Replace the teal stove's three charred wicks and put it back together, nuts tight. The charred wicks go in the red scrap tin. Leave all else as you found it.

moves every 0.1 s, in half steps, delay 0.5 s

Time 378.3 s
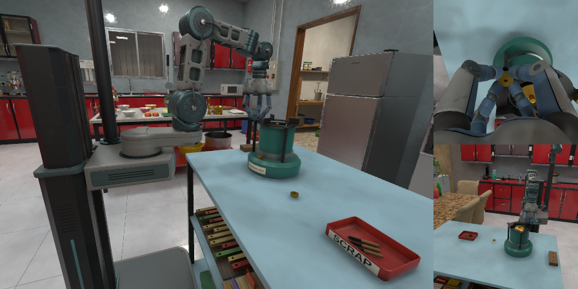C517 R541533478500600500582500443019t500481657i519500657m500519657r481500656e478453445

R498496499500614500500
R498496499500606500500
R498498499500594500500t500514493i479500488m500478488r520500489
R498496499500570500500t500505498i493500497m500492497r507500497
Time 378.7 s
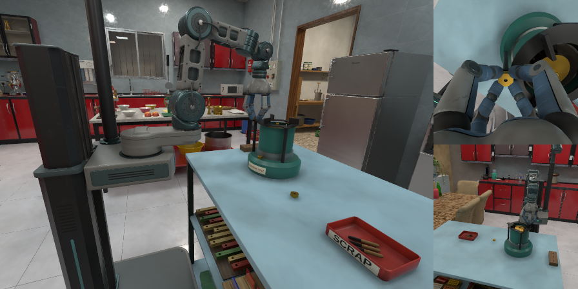C517 R541533478500600500514500401019t500481657i519500657m500519657r481500656e476453449

R500496500500542500500t500499500i501500500m500501500r499500500
R500498500500506500500t500497500i503500500m500503500r497500500
R500498500500474500500t500496500i505500500m500505500r495500500
R500498500500440500500m500504499
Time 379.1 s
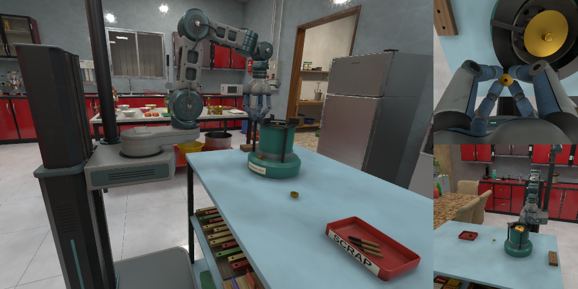C517 R541533478500600500442500418019t500481657i519500657m500519657r481500656e474453453

R500498500500416500500t500497500
R500500500500398500500t500498500i502500500m500503500r498500500
R500500500500390500500t500498500e509500475
R501500498500386500500r498500500
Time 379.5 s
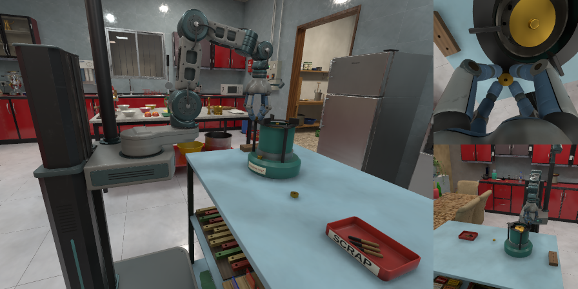C517 R541532478500600500435500424026t500477657i523500657m500522657r478500657e474453453

R501500498500386500500i501500500
R500500500500384500500
R499500502500384500500
R500500500502384501500
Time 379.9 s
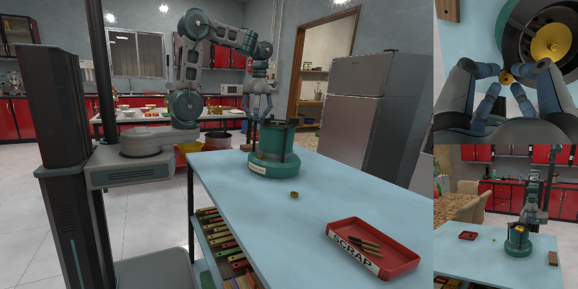C517 R540532478500600500497500400033t500474657i526500657m500526657r475500657e476453450

R501500498502386501500
R501500498500386500500
R500500500500386500500
R500500500500384500500
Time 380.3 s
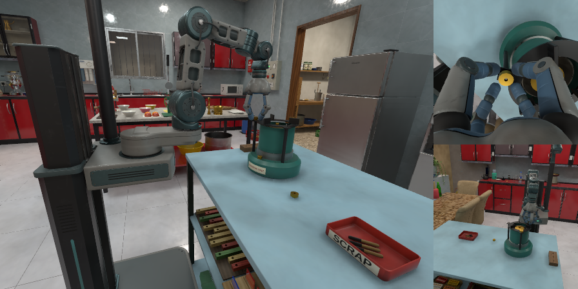C517 R541532478500600499572499430034t500474657i527500657m500526657r473500657e477453446

R500500500500384500500
R500500500500384500500
R500500500500386500500
R500500500500386500500
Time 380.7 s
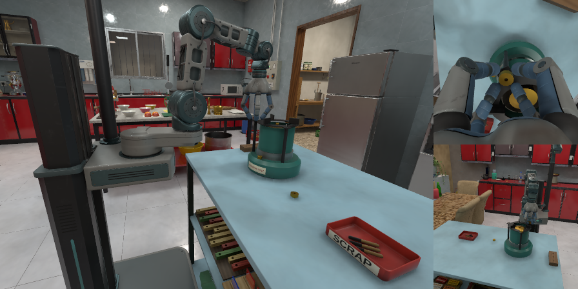C517 R541532478500600500600500505034t500473657i527500657m500526657r473500657e479453442

R500498500500386500500
R500500500500384500500
R500500500500384500500
R500500500500384500500
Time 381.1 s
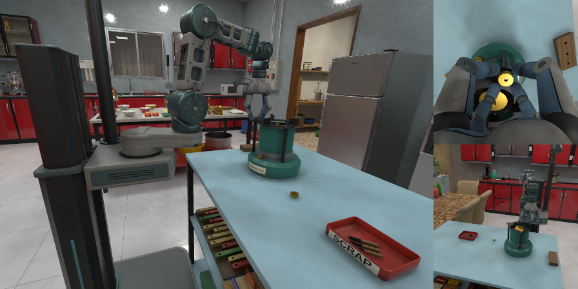C517 R541532478500600500564500577034t500473657i527500657m500526657r473500657e481453439

R500500500500386500500
R500500500500386500500
R500498500500386500500
R500500500500394500500
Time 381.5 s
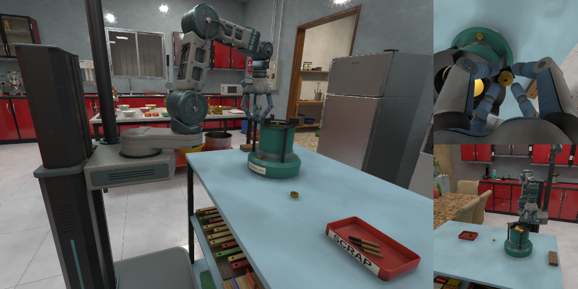C517 R541532478500600500486500599034t500473657i527500657m500526657r473500657e482454437

R500500500501406498500t500504500i496500500m500496500r504500500
R500500500501430498500
R498500499500456500500t500504500i496500500
R500500500500478500500t500504500i496500500m500496500r504500500
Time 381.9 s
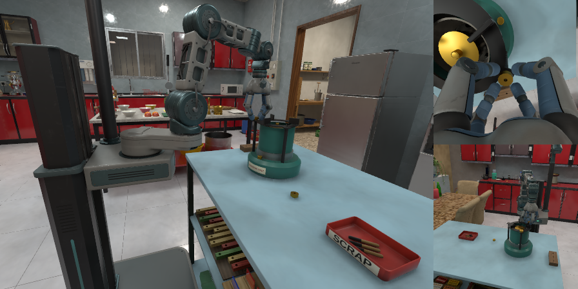C517 R541532478500600500418500557034t500473657i527500657m500526657r473500657e484454436

Rt500502500i496500500m500496500
Rt500499500i496500500m500496500r504500500
Rt500501500i499500500m500499500r499500500
Rt500509496i489500495m500490495r510500495
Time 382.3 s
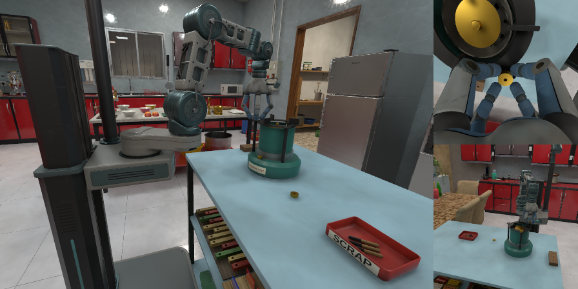C517 R540532478500600500400500509027t500477657i523500657m500523657r476500657e484455434

R500500500500510500500t500516492i478500488m500479488r521500488
R500500500500524500500m500479488r521500489
R500498500500546500500t500513494i481500489m500480489r519500490
R500498500500572500500i480500489r519500490
R500498500500594500500t500514493i479500488m500479488r521500489
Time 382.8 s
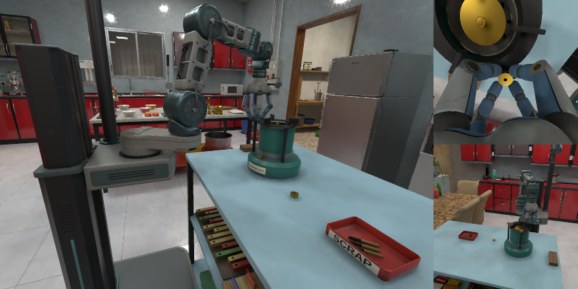C517 R541532478500600500400500505024t500478658i521500658m500521658r478500657e484455434

R500498500500608500500t500516492i476500486m500476486r524500487e499500502
R500498500500614500500t500518491i474500484m500473484r526500485
R500498500500616500500
R500498500500616500500
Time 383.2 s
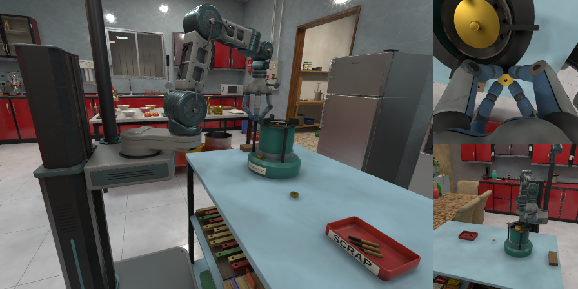C517 R541532478500600500404500529020t500480656i519500657m500519656r480500656e484455435

R500498500500616500500
R500498500500616500500
R500498500500616500500
R500498500500616500500
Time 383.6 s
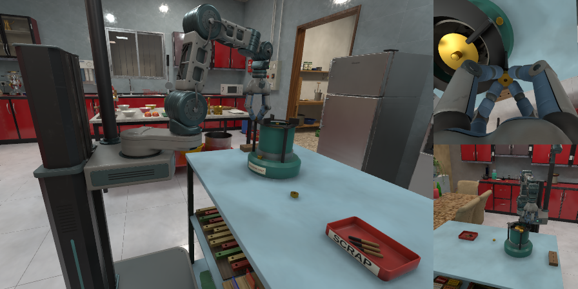C517 R541532478500600500451500587019t500481656i519500657m500519656r480500656e483454436

R498498499500616500500
R498498499500616500500
R498498499500616500500
R498498499500616500500
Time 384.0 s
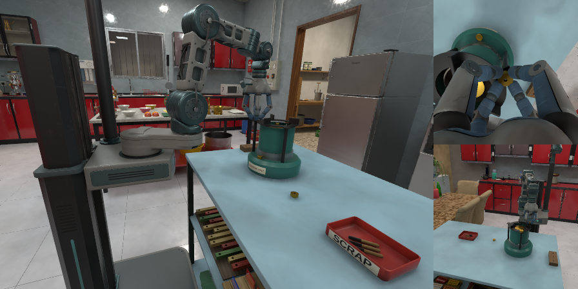C517 R541532478500600500531500595019t500481656i519500657m500519656r480500656e482454438

R498498499500616500500
R498498499500616500500i473501484r526501485
R498498499500616500500
R498498499500616500500
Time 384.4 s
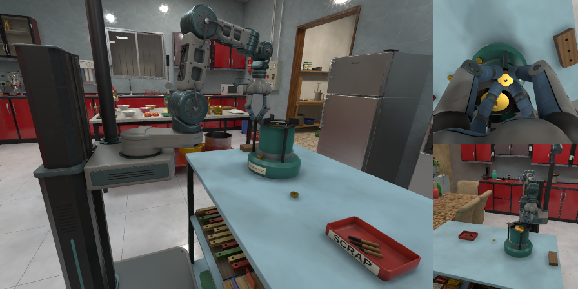C517 R541532478500600500591500541019t500481656i519500657m500519656r480500656e480453441

R498498499500616500500e492500512
R498496499500612500500i473501484r526501485
R498496499500606500500i473501484r526501485
R498498499500594500500i473501484r526501485
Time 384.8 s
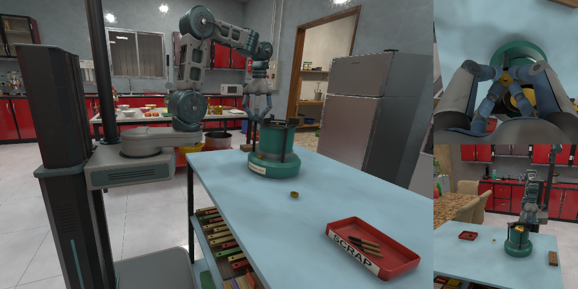C517 R541532478500600500592500460019t500481656i519500657m500519656r481500656e478453445

R498498499500582500500i473501483r526501484
R498496499500570500500i473501483r526501484
R498496499500560500500t500518490i473501483r526501484
R498498499500548500500i473501483r526501484
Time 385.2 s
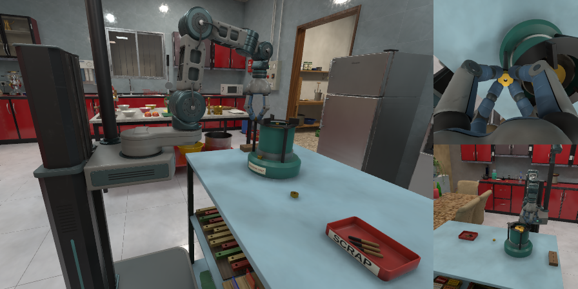C517 R541532478500600500534500406019t500481656i519500657m500519656r481500656e476453448

R498498499500538500500i473502483r526502484
R498496499500530500500i473502483r526502484
R498496499500522500500i473502484r526502485
R498498499500516500500i473502483r526502485
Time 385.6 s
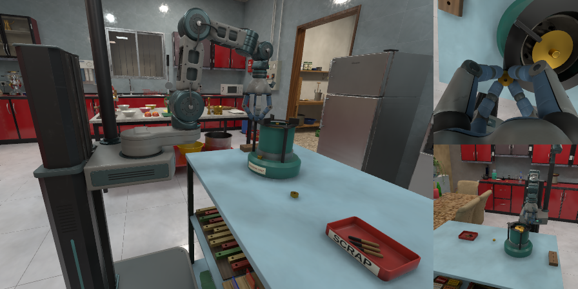C517 R541532478500600500479500402019t500481657i519500657m500519656r480500656e475453451

Ri473502483r526502485
Ri473502483r526502484
Ri473502483r526502484
Ri473502483r526502484
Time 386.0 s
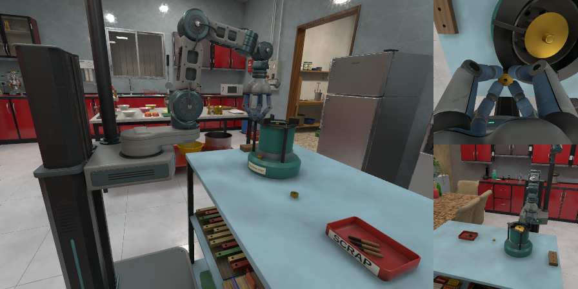C517 R541532478500600500456500410019t500481657i519500657m500519656r480500656e475453452

Rt500514493i479501488m500479488r520501489
Rt500505498i493501497m500493497r507501497
Rt500499500i501500500m500501500r499500500
Rt500497500i503500500m500503500r497500500
Rt500495500i504500500m500505500r495500500
R500498500t500494500i507500500m500507500r492500500
Rt500494500r495500501
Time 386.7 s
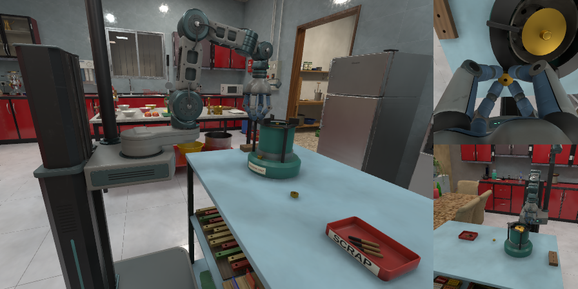C517 R541532478500600500452500412020t500480657i520500657m500520657r480500656e474453452

Rt500497500i504500500
hold
hold
R500490500r499500500
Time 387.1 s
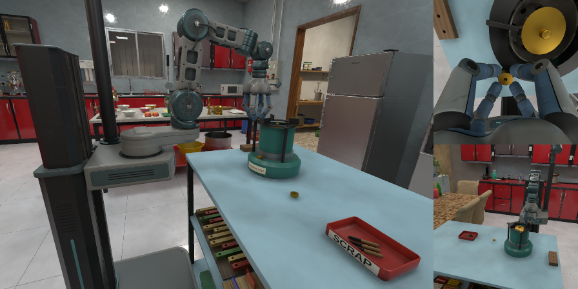C517 R541532478500600500451500413031t500475657i525500657m500525657r475500657e474453452

R501478498500498500500
R501462492500494500500
R505454478500486500500
R512462453500470500500
R519476429500454500500
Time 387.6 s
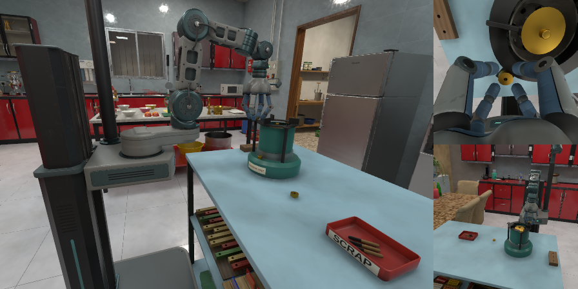C517 R541531478500600500451500413038t500471657i528500657m500528657r472500657e474453452

R524488408500442500500
R526494398500432500500
R529500392500428500500e519500443
R529508392498424499500
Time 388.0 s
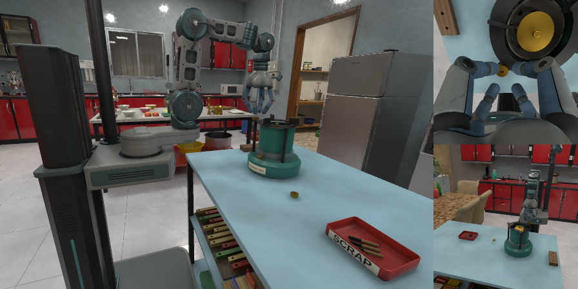C517 R542523473500600500461500408038t500471657i528500657m500528657r471500657e474453449

R530522395498420499500
R528534403500416500500
R529548410500416500500
R530562415500416500500
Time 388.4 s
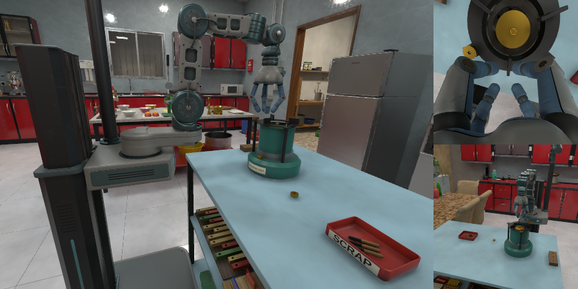C517 R547522453500600501506501400038t500471657i528500657m500528657r471500657e476453439

R526574426498416499500
R524584436498418499500
R524592447498422499500
R522598455500426500500
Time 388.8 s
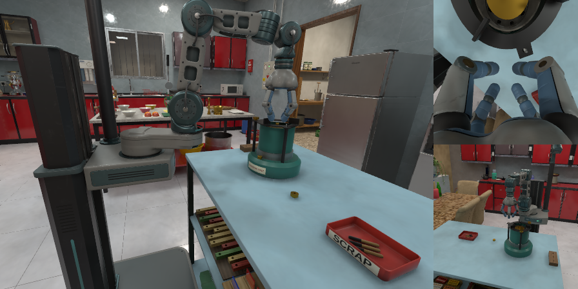C517 R554528432500600501561500420038t500471657i528500657m500528657r471500657e482454429

R520600461501428498500
R518598464501432498500
R516588470499440497500
R515574476499450497500
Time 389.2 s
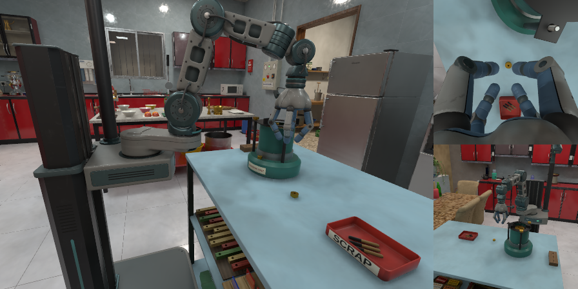C517 R559546418500600500594500467038t500472657i528500657m500528657r471500657e492456421

R510550483500464500500
R507530490500478500500
R504514495499488497500
hold
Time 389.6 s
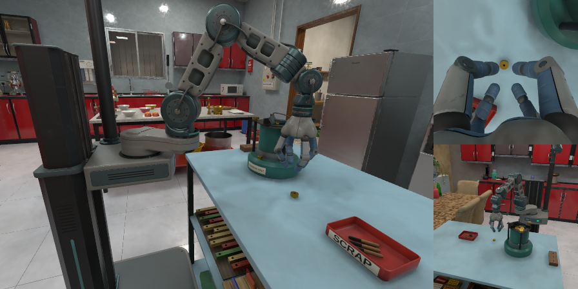C517 R563566411500600500599500515038t500472657i528500657m500528657r471500657e503462415

R500498500500500500500
R500498500
hold
R499504502
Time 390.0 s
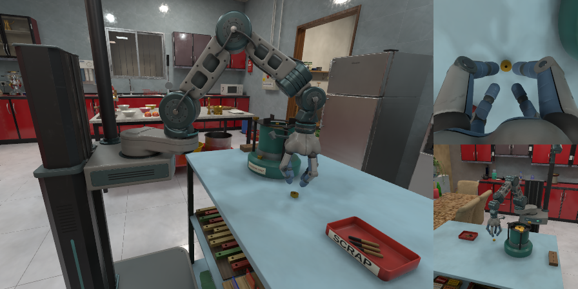C517 R565574408500600500594500533038t500472657i528500657m500528657r471500657e507465413

R499512502
R500526500
R500540500
R500546500
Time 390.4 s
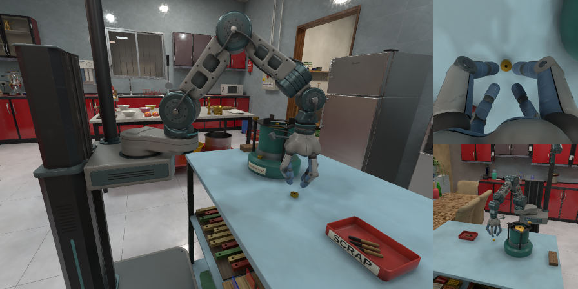C517 R565573408500600500594500534038t500472657i528500657m500528657r471500657e507465413

R500544500
R500534500
R500524500
R500514500
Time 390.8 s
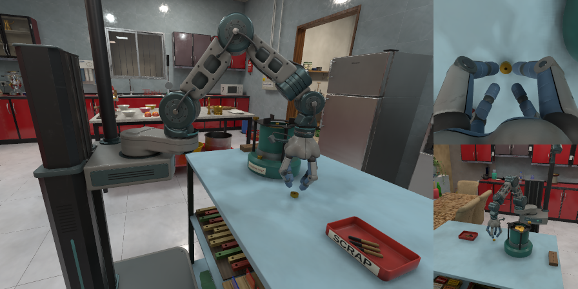C517 R565578408500600500594500533038t500472657i528500657m500528657r471500657e510467413

hold
hold
Rt500504500i495500500m500496500r505500500
hold
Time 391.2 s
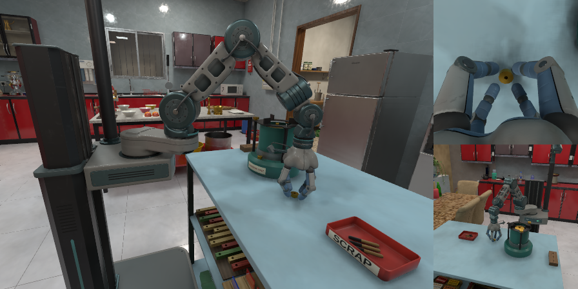C517 R565586408500600500594500533038t500472657i528500657m500528657r471500657e514471413

Rt500504500
Rt500504500i495500500m500496500r505500500
Rt500504500i495500500m500496500r505500500
Rt500504500i495500500m500496500r505500500
Rt500504500i499500500m500496500r502500500
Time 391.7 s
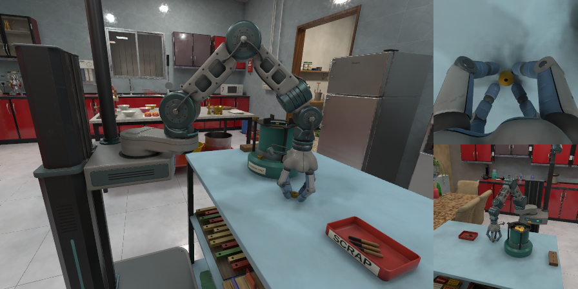C517 R565587408500600500594500533034t500473657i526500657m500527657r473500657e514471413

Rt500499500m500499500r500500499
Rt500502498i494500497m500496498r506500497
Rt500505497i489500495m500492496r511500495
Rt500508496i486500493m500489494r513500494
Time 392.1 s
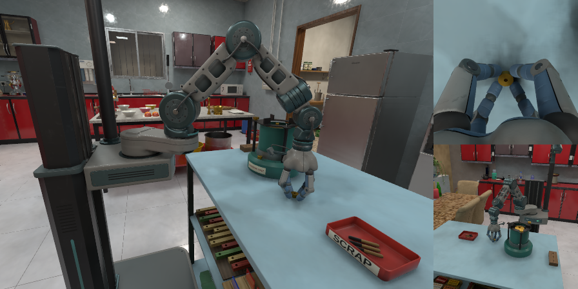C517 R565587408500600500594500533025t500478657i521500658m500522657r478500658e514471413

Rt500507497i487500494
hold
Ri488500495m500490496
hold
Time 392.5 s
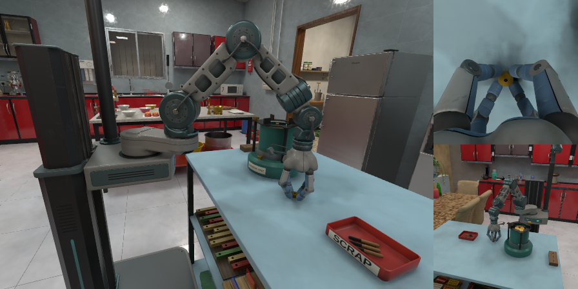C517 R565587408500600500594500533023t500479657i521500657m500521657r479500657e514471413

hold
R500488500
R500474500500498500500t500505498i489500495m500491496r510500496
R499452502500480500500i490500495m500492496
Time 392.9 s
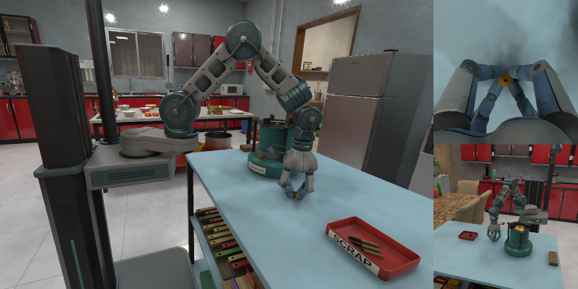C517 R565587408500600500594500533021t500480656i520500657m500520656r480500657e514471413

R499430506500458500500
R501408512500430500500i490500496
R502396516500408500500
R501394522500396500500i491500496r509500496
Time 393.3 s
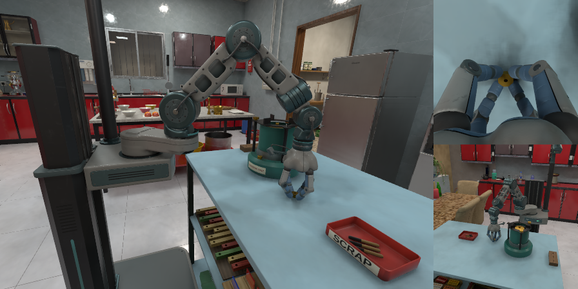C517 R565585408500600500594500533021t500480656i520500657m500520657r480500657e513470413

R499396530499394502500t500504499m500493497e459480499
R499400541499394502500
R500406548499392502500
R500412559500392500500
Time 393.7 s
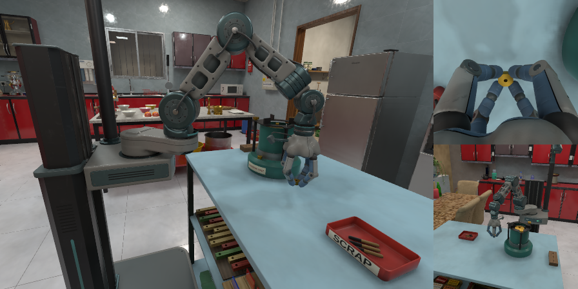C517 R565569410500600500576500565021t500480656i520500657m500520657r480500657e504463413

R501416566500392500500
R499420572501394503500
R498428578499396502500
R498440578500406500500
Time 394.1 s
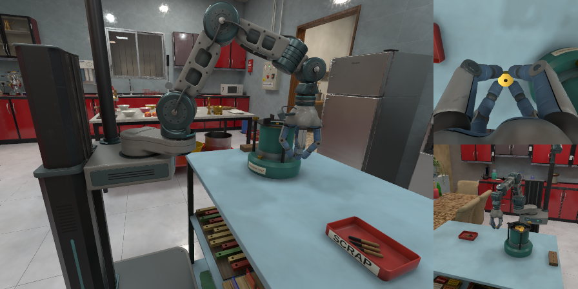C517 R565548417500600500510500600021t500480657i520500657m500520657r480500657e496459414

R498452567500422500500
R498468548500446500500
R499482530500466500500
R500490515502484501500
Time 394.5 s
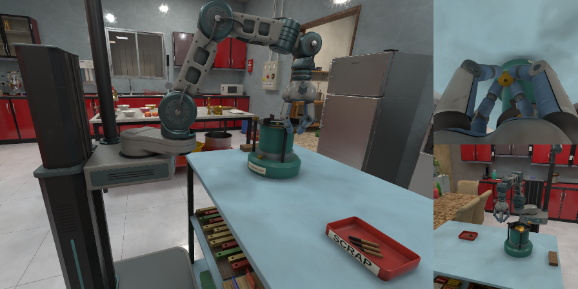C517 R565531431500600500438500578021t500480657i520500657m500520657r480500657e494458419

hold
hold
hold
hold
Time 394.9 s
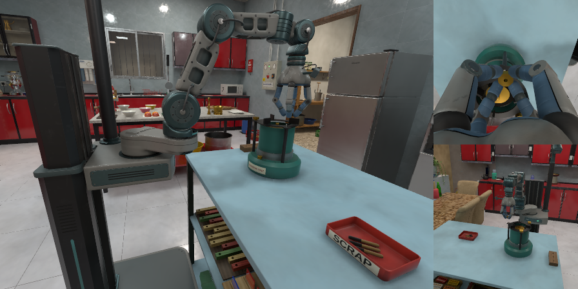C517 R564522443501600500408501539021t500480657i520500657m500520657r480500657e494458424

R501508498t500508496i485499493m500488494r514499494
R501518498t500512494i479499489m500482491r520499490
R498530499t500512494i479499488m500481490r520499489
R499536502i479499488r520499489
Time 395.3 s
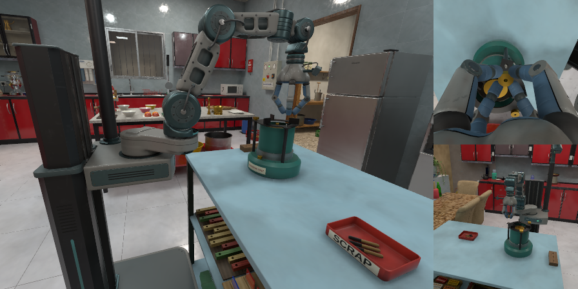C517 R564521444500600500406500535021t500480657i520500657m500520657r480500657e495459423

R500532500i479499488r520499489
R500522500i480499489r520499489
R500514500i480499489r520499489
R498510499
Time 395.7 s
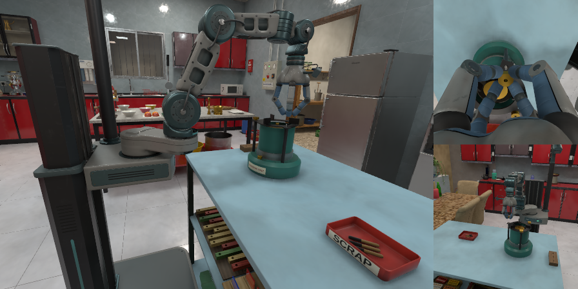C517 R564524444500600500406500535020t500481656i519500657m500520656r481500657e495459423

R500506500
hold
hold
R500504500
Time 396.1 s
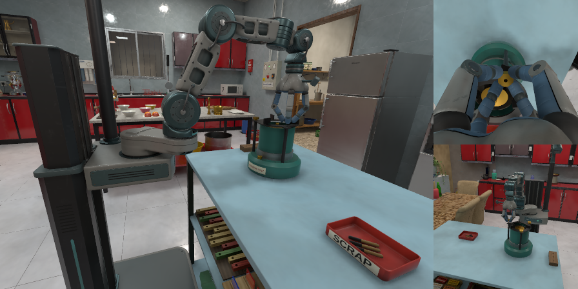C517 R564529444500600500406500535020t500481656i519500657m500519656r481500657e495459423

R498508499
R498508499
R501506498500502500500
R501502498500516500500
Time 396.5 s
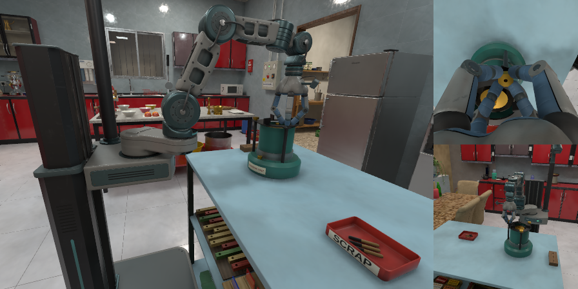C517 R564531444500600500406500535020t500481656i519500657m500519656r481500657e495459423

R501502498500534500500
R501502498500560500500
R501502498499584502500
R501502498499602502500
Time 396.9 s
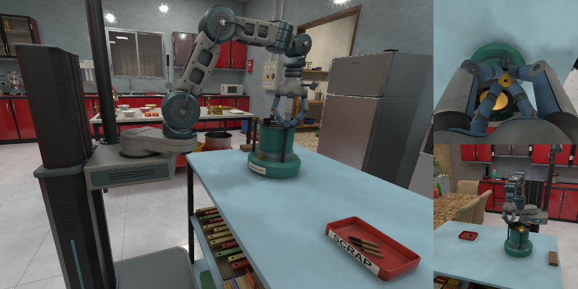C517 R564532444500600500406500535020t500481656i519500657m500519656r481500657e495459423

R501502498500612500500
R501502498500616500500
R501502498500616500500
R501502498499616502500e499500506
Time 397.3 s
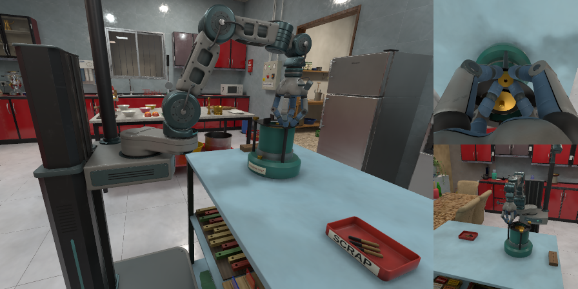C517 R564532444500600500427500568020t500481656i519500657m500519656r481500657e495459424

R501502498499616502500
R501502498500616500500i479499489r520499489
R501502498500616500500
R501502498500616500500
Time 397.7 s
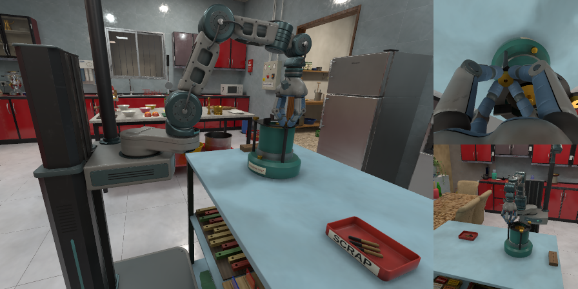C517 R564532444500600500499500600020t500481656i519500657m500519656r481500657e494458426

R501502498499616502500
R501502498500616500500
R501502498500616500500i479499489r520499490
R499502497500616500500i479499489r520499490
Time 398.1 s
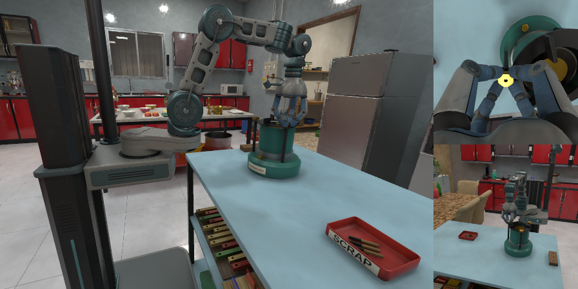C517 R564532444500600500573500568020t500481656i519500657m500519656r481500657e494457428

R501502498500616500500i479499489r520499490
R501502498500614500500i479499489r520499490
R501502498500614500500i479499488r520499489
R501502498500616500500i479499488r520499489e500500511
